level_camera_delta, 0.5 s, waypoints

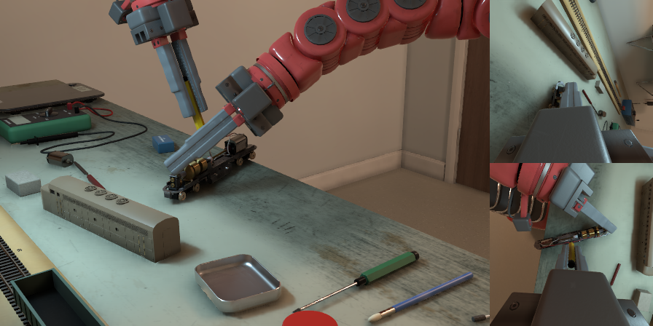R -74 191 803, 30 95 -14, -73 13 -67, 10. L -91 240 712, -77 57 -27, -61 -78 11, 0. Camera 1140, -1 32 95, 100 3 0

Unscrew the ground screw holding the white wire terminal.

R499499500499500501491 L500501500500500500500
